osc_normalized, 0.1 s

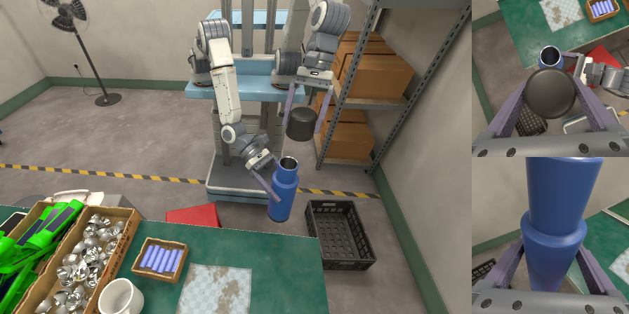R 839 176 907, 58 71 -40, 77 -63 0, 73. L 766 194 1098, 42 -14 -90, -31 -95 0, 73. Camera 1254 91 1451, -70 -11 -70, -12 99 -3

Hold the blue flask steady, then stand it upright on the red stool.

[0.000, 0.000, 0.000, 0.000, 0.000, 0.000, -0.57, 0.000, 0.000, 0.000, 0.000, 0.000, 0.000, -0.57]
